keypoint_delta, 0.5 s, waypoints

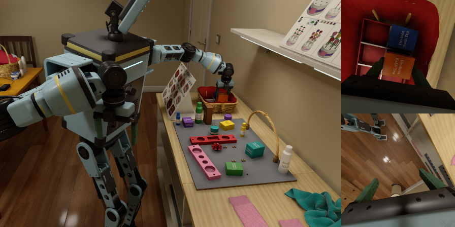R -158 435 699, 0 100 0, 96 0 -28, 110. L 388 673 1688, -3 97 26, 99 0 12, 69. Base. Camera 1576, 1 44 90, 100 -3 0

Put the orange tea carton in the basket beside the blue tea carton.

R500500500 L499523500496501500504501501 B500500500
